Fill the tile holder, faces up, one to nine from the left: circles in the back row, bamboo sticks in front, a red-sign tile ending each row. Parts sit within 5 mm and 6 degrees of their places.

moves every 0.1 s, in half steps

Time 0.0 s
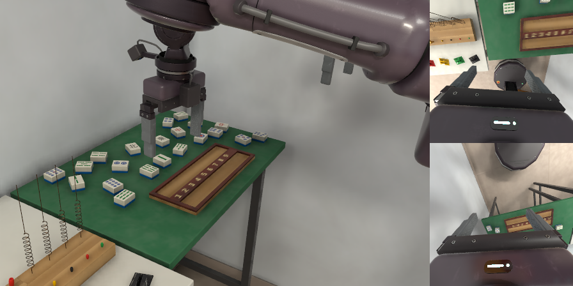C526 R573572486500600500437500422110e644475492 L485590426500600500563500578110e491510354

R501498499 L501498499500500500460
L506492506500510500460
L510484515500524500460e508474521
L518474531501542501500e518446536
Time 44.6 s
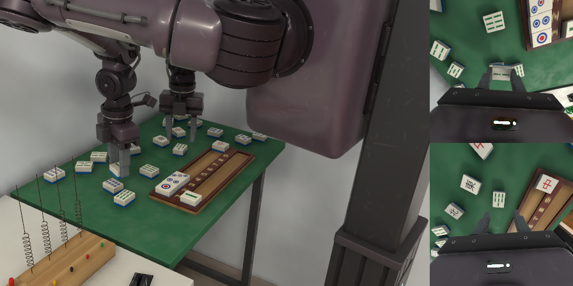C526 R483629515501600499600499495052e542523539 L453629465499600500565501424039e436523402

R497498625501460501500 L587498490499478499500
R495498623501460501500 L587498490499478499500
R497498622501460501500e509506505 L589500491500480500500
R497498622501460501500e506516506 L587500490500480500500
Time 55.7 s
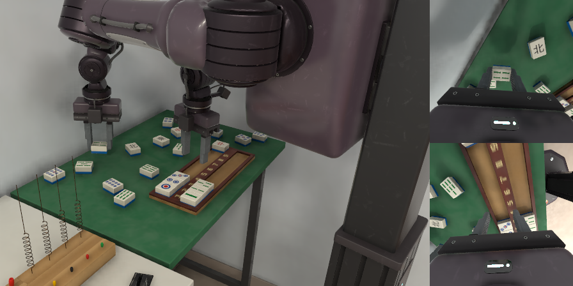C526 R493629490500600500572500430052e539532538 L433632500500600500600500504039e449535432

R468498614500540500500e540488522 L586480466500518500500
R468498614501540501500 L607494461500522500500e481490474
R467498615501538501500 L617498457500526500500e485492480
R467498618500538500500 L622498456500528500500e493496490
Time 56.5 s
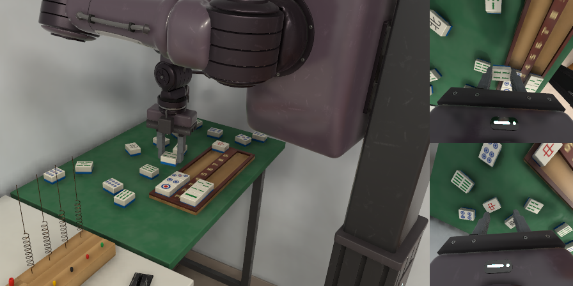C526 R479629539500600499522499402052e546531542 L479629483499600500595501469039e445532426

R472514598501534501500 L607506461500522500500
R478522581500528500500 L590510467500520500500
R483518558501520501500 L565510476501514499500
R489512534503512500500 L539508482500508497500
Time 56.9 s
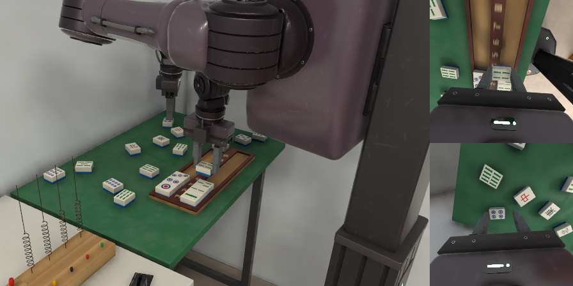C526 R473633560500600499498499400052e538536537 L501631476499600500589500454039e450535433

R495504511503506500500 L518502490
L504500496500502500500
R503498497
hold
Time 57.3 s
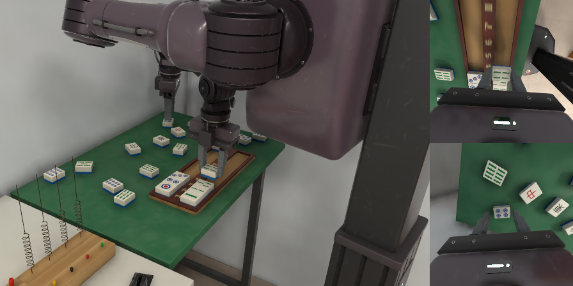C526 R471634563500600500494500400052e536537536 L504632475500600500587500451039e450536434

hold
hold
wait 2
R503498494
L500500497
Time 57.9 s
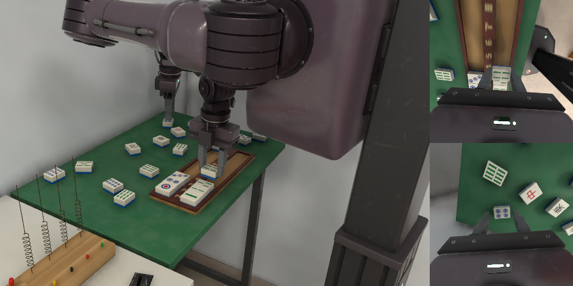C526 R471634563500600500494500400052e536537536 L504632475500600500587500451039e450536434

hold
hold
L500498497
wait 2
R497498497 L501504496
R494498497 L501512496
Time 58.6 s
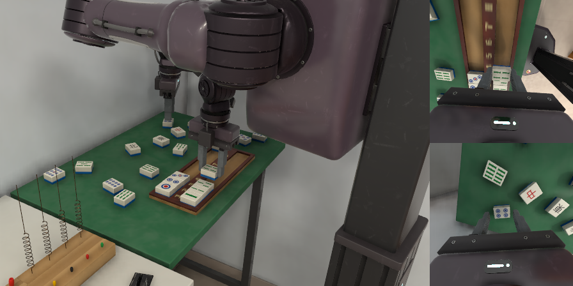C526 R471634563500600500494500400052e536537536 L504632475500600500587500451039e450536434

R497506497 L503524497
R500516497 L500530497
R501522496 L498524493
R503522497 L497512492
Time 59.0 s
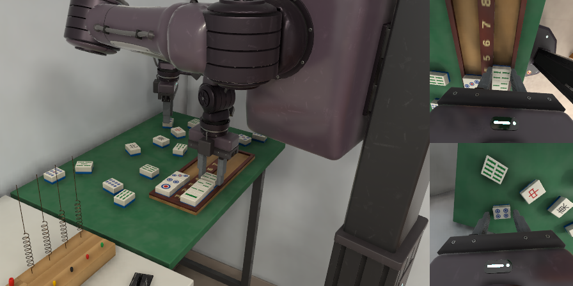C526 R470638563500600500494500400052e534540534 L504638474500600500587500451039e451539434

R503516497 L498504493
R501510496
hold
hold
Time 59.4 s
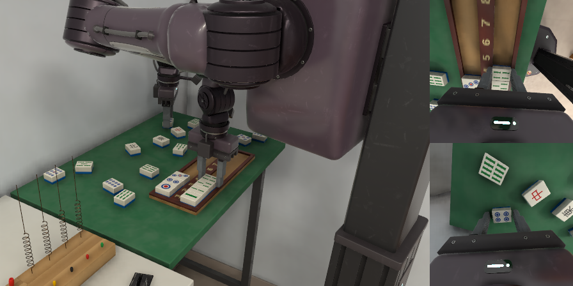C526 R470641563500600500494500400052e533542533 L504639474500600500587500451039e450540434

hold
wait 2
R503498497500500500478 L498500496500500500514
L498500496500500500513
hold
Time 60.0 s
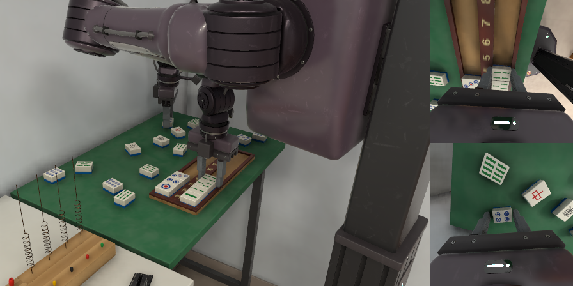C526 R470641563500600500494500400052e533542533 L504639474500600500587500452039e450540433

hold
L500500497
hold
hold
hold
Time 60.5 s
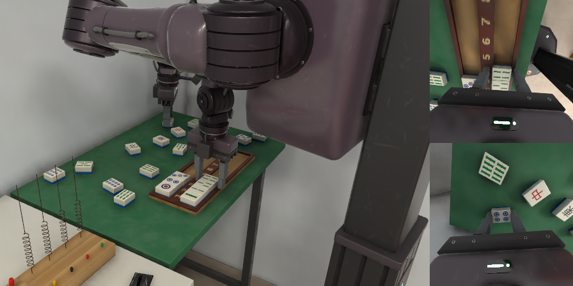C526 R470641563500600500494500400039e533542533 L504639473500600500587500451052e450540433

R504482496 L500488497
R504456496 L500466497
R505444486500496500500 L490456499500496500500e493466493
R511448466500488500500 L472458501500492500500e487462485
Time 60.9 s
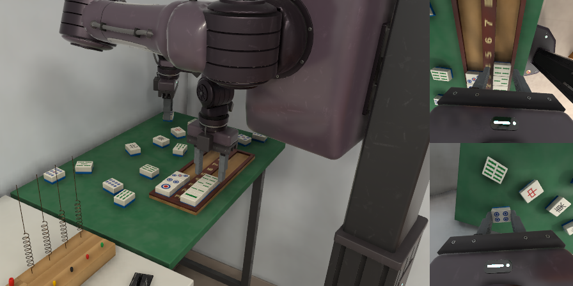C526 R470635563500600500495500400039e536537536 L504634474500600500588500452052e449536433

R516464440500478500500 L446470507500488500500
R521486415499468499500 L421486510500484500500
R522496396499462499500e523484517 L401496513500480500500e475468462
R525498388500458500500 L391500515500478500500e481468465
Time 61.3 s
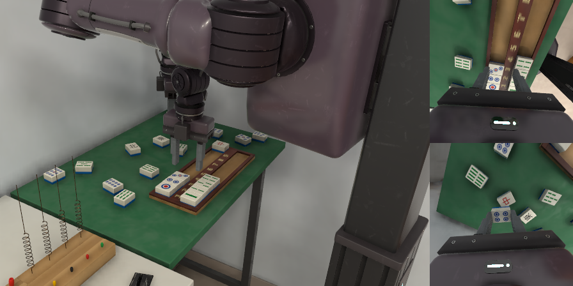C526 R474629545500600500519500402039e543531541 L486629476500600500593500464052e444529425

R527498385500456500500 L391498518501476501500
R529498383499454499500 L393498516500476500500
R527498385499454499500 L390498516500478500500
R526498386500456500500 L389500515501478501500
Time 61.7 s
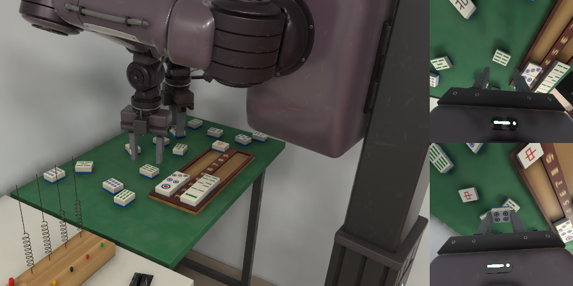C526 R480629520500600500551500414039e545530541 L462629481501600500598499481052e440528417

R527498385500456500500e473496485 L390500516501476501500e500502497
R527498385500454500500e463496478 L390498516500476500500e503502506
R528502393500456500500e460504475 L396504516500478500500e506510514
R525510402499462499500e461508474 L408518515501480501500e508526521
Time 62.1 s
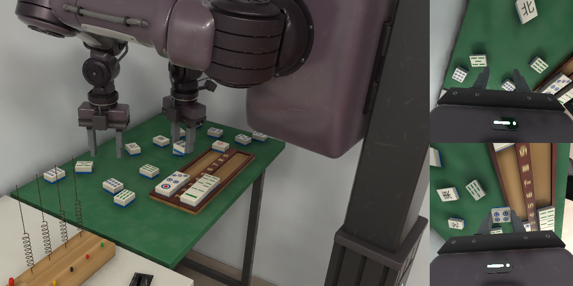C526 R486629495500600501577501437039e538530537 L437630484501600500600499499052e440529417

R520512422499470499500 L427522513500484503500
R514510445500478500500 L449520507500488503500
R511506466500488500500 L473512505501494501500
R507502487499496501500 L493502502
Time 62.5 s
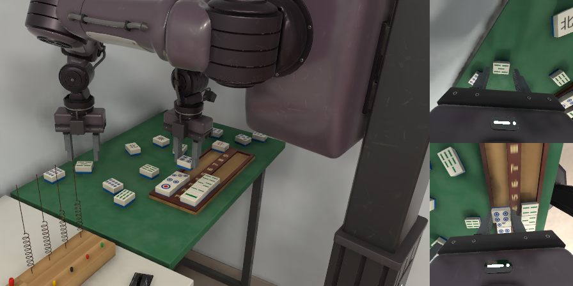C526 R489631482500600500587500451039e532531533 L425634486500600500600500508052e442533421

L501498499
R503498500
hold
L501498499500498500500
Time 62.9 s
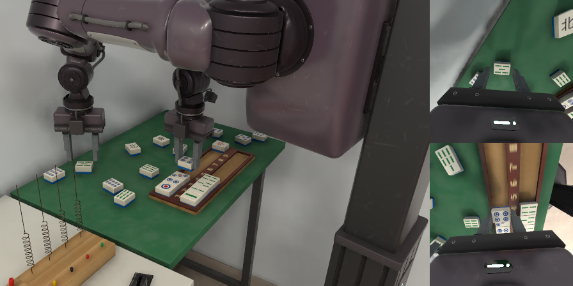C526 R489632482500600500587500451039e532531533 L424634487500600500600500508052e442533421

hold
hold
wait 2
R501500501 L506498500
hold
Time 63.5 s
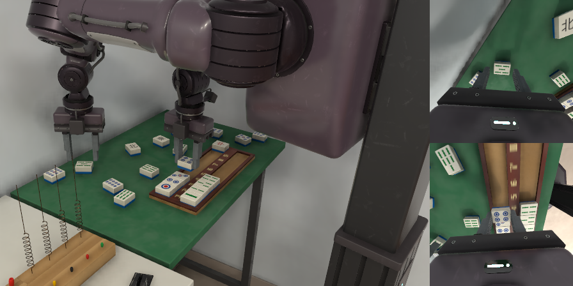C526 R489632482500600500587500451039e532531533 L424634487500600500600500509052e442533421

R501498501
hold
hold
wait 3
R503506497 L501508499
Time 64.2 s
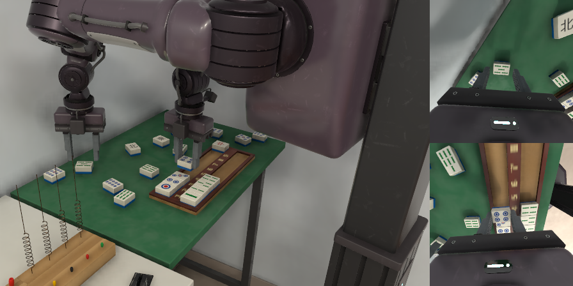C526 R489632482500600500587500451039e532531533 L424634487500600500600500509052e442533421

R503516497500498500500 L501518499
R501526499 L501524499
R501530499 L503522500
R500522494 L503516500
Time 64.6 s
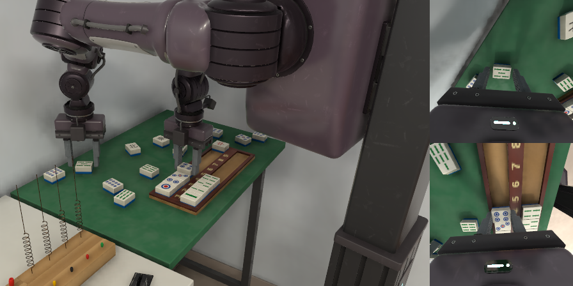C526 R489637482500600500588500452039e532535533 L424639487500600500600500509052e443536422

R498512493 L503510497
R500504494 L503504497
hold
R501500496500500500500
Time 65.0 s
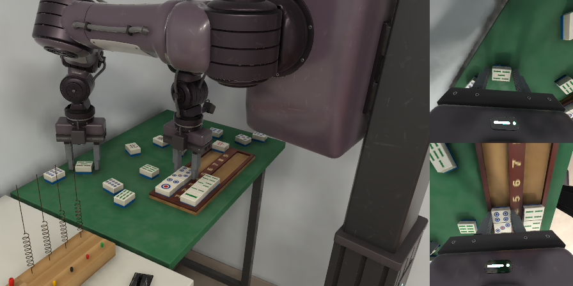C526 R489639481500600500588500452039e531536532 L425641487500600500600500509052e443537422

L501498499
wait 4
L500498497
hold
hold
hold
R501498499
hold
hold
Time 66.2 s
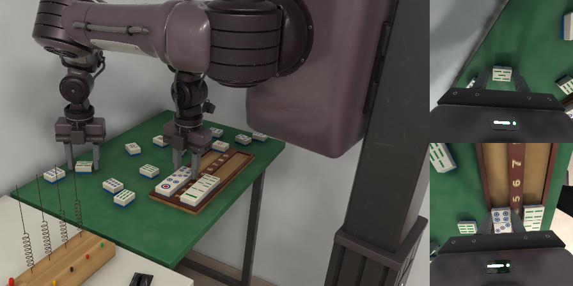C526 R489639481500600500588500452039e531536532 L424641487500600500600500509052e443537422

hold
R501498499500500500514 L503498497500500500478
R501498499500500500513
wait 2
L501498499
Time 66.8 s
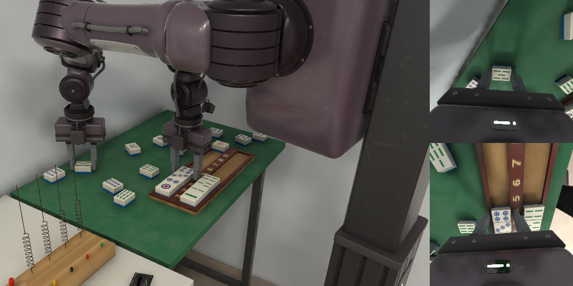C526 R489639481500600500588500452052e530536532 L424641487500600500600500509040e443537422

hold
hold
hold
R501492499 L503488497
R501474499 L503462497
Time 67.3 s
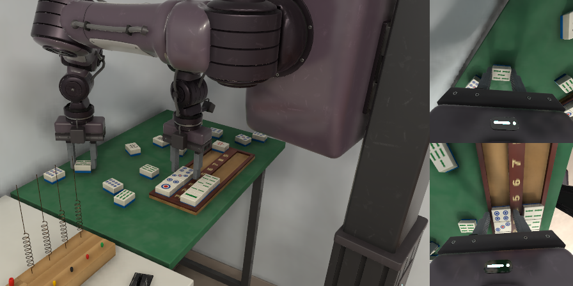C526 R489638481500600500588500452052e531535532 L424640487500600500600500509039e443537422

R502460504500492500500 L503452500
R500458520500476500500 L504470498
R497468538500454500500
R493482562500428500500
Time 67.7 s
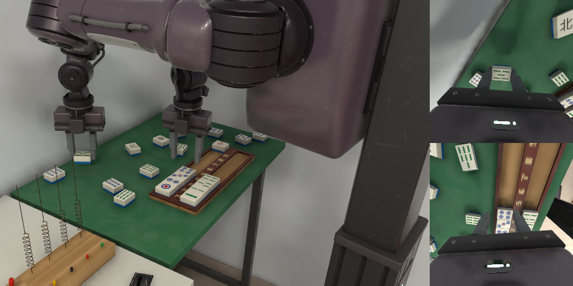C526 R488630487500600500597500477052e534529534 L424634487500600500600500509039e442533421

R492492578500410500500e529462516 L508494500500502500500
R493496585500400500500e526460514 L530476498500506500500
R492496586500394500500e523466511 L555468495499510501500
R490498588501392501500e517468505 L580478491499516501500
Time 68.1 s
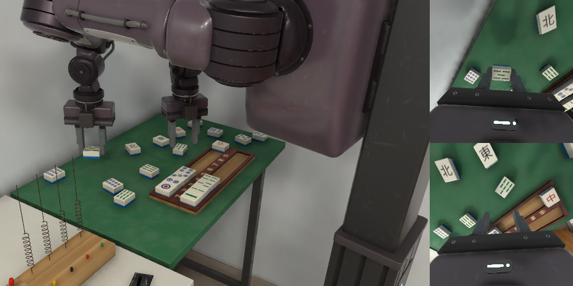C526 R486629507500600500585500552052e540521538 L433629486500600500600500503039e441530419

R492500589501392501500e513470501 L602496489500520500500
R491498591500392500500 L612498491501522499500
R489498589500392500500 L617500491499524499500
R490500588500392500500 L619498492499524499500e512500525
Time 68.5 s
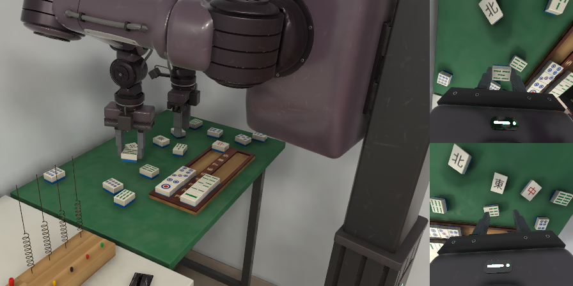C526 R483629524500600500529500596052e542515538 L454629485500600500599500487039e441530419

R492506584500396500500 L619498492500524500500e515498531
R490516577501406501500e493520502 L617498491500524500500e519502535
R491520564501420501500e500544511 L617500488500524500500e523506542
R497520547500442500500e502540510 L617500491500524500500e528510549
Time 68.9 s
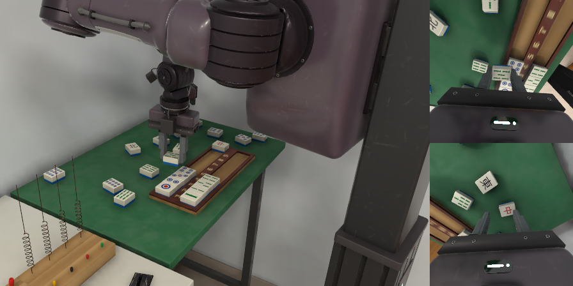C526 R481633543500600500454500589052e542517538 L484629483499600500594501467039e445530426

R498510528500464500500e499524504 L613500492499522499500e535512553
R502504510501484501500 L603508491499520499500e536514552
L585514490501518499500
L562510490501512499500
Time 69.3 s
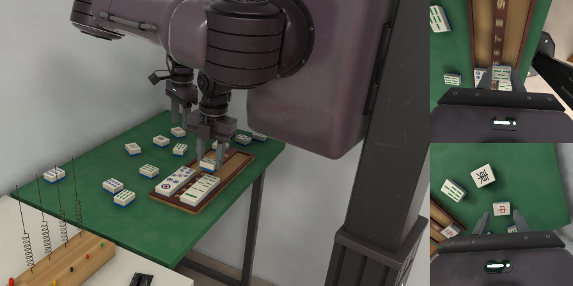C526 R481634546500600500445500583052e543520539 L505631481500600500589500453039e453533437

L537506494500508500500
L517504497
R500498497 L504500498
hold
hold
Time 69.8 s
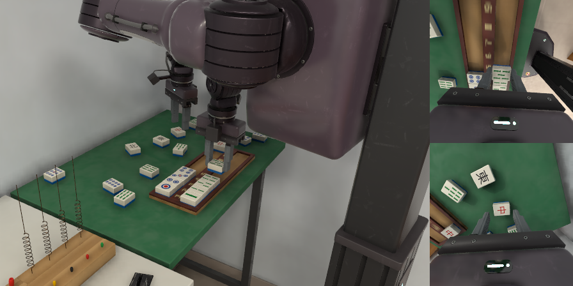C526 R481634546500600500445500583052e542520539 L508632481500600500587500451039e456534440

hold
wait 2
R500498497 L497500497
hold
hold
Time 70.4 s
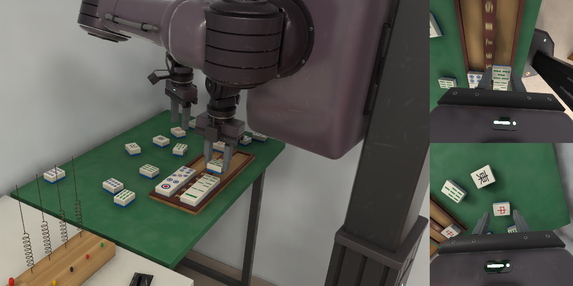C526 R481634546500600500445500583052e542520539 L508632481500600500587500451039e455534440

R501498496
hold
hold
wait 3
R500508497 L501504496
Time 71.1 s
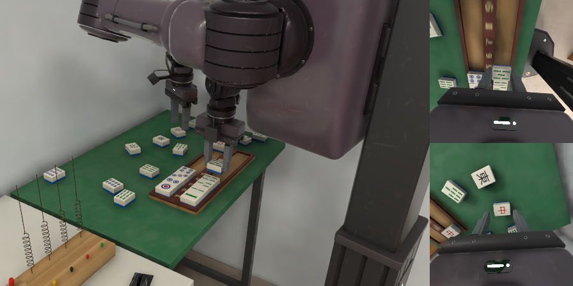C526 R481634545500600500445500583052e542520539 L508632481500600500587500451039e455534440

R499518499 L503512494
R499522499e492528500 L501524496
R500520497e496532502 L501530496
R503518497e493526499 L500524494
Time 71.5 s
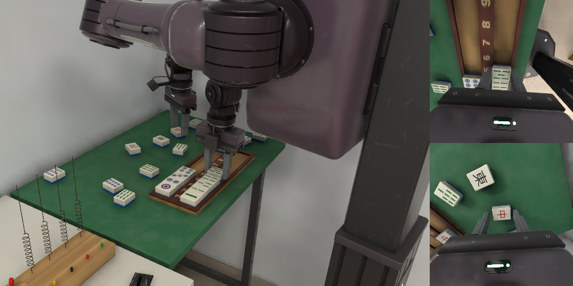C526 R481640545500600500445500583052e542524539 L508638481500600499587500451039e456537440

R500512497e496520502 L496512490
R500504497500500500500e497516500
Re496508499 L500502494
L500500494500500500500
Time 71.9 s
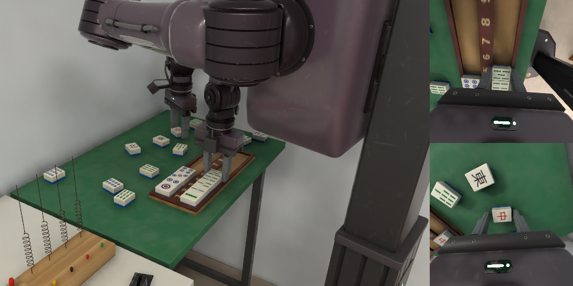C526 R481641545500600500445500583052e542527540 L508639480500600500587500451039e455538439

hold
hold
hold
L500498497500500500500
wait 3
R501496499500500500478 L500498497500500500514
L500498497500500500513
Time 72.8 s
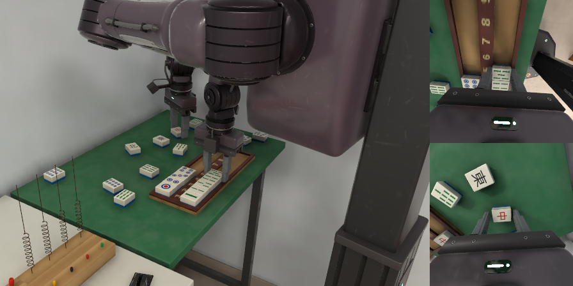C526 R480641546500600500445500583052e542527539 L508639480500600500587500451039e455538439

R500498497
hold
hold
hold
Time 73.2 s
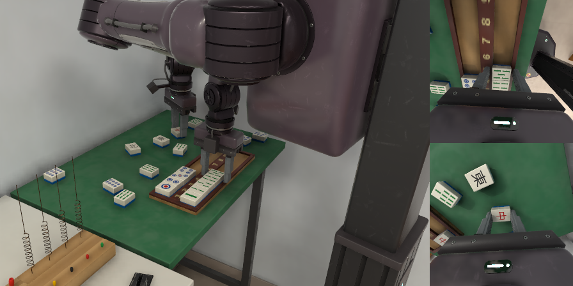C526 R480640546500600500445500583039e542527539 L508639480500600500587500451052e455538439

hold
R503476497e506500503 L500484497
R503450497e520496511 L498464496
R514444488500496500500e530490515 L489458497
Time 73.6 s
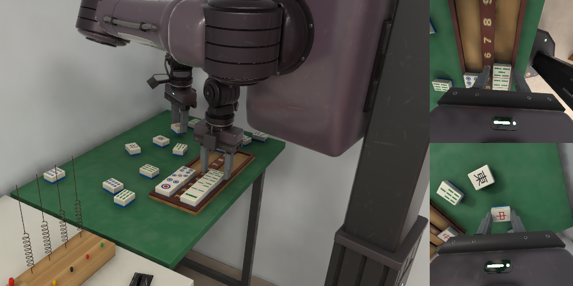C526 R480635546500600500445500583039e544526541 L507635480500600500587500452052e455535439

R533454474501490499500e537484516 L474464498
R553472459500484500500 L453476502500502500500
R571488446500478500500 L436486506500504500500
R584498436500474500500 L425494509500504500500
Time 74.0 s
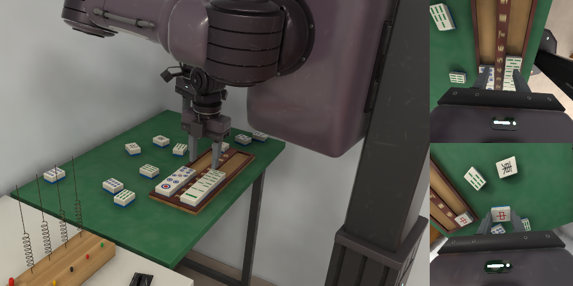C526 R492629538500600500435499576039e556522545 L497629481500600500587500450052e450531433

R591498432499474499500 L420498509500504500500
R595498430499474499500 L417502509500504500500e481486471
R593500432501472499500e563516513 L417504509
R586504436501474499500e550520509 L424512507501502501500
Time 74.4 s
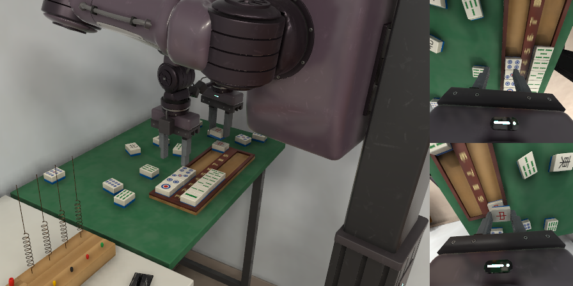C526 R512629523500600501421499561039e571523549 L479630483501600500585499448052e445528427

R577512443499478499500e540520505 L431520506501504501500
R559514456499482499500e533524504 L448522502
R539508471500488500500e521520501 L463514504
R522504483500494500500e506512500 L482506502
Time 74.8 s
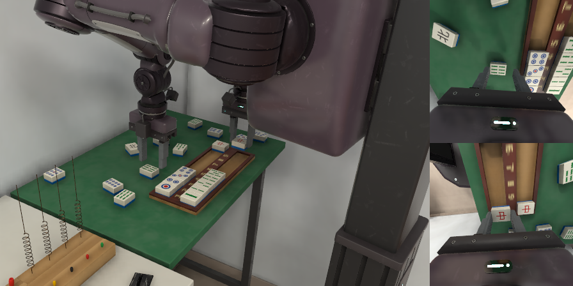C526 R526631513500600500413500549039e579527550 L467634485500600500584500446052e444529424

L494500497
hold
R500500497
hold
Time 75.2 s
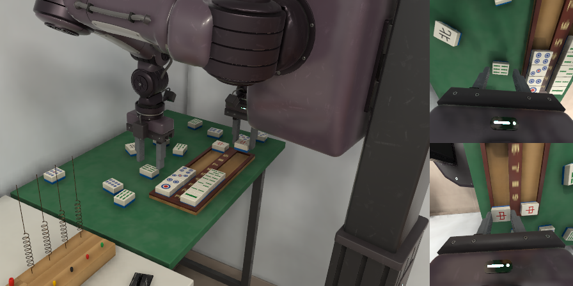C526 R526632513500600500412500548039e580528550 L466634485500600500584500446052e444529424

hold
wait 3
R499506501 L497498500
R499514504 L494500500
R500524503 L496510499
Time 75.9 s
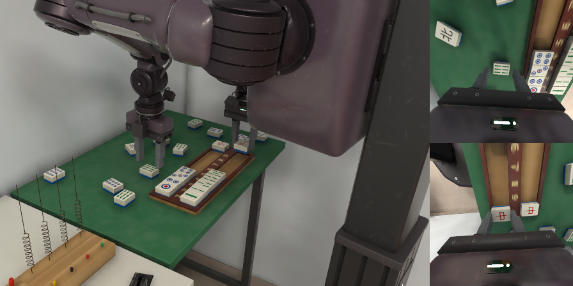C526 R526634513500600500412500548039e580529550 L466634485500600500584500446052e444529424

R501530501 L499518499
R503522500 L500522497
R503512503 L500522497
L500516497
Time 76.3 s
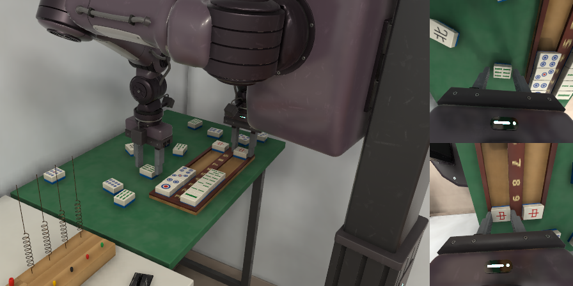C526 R526638514500600500412500548039e579531550 L465639485500600500584500446052e444532425

L500510497
L501506499
hold
hold
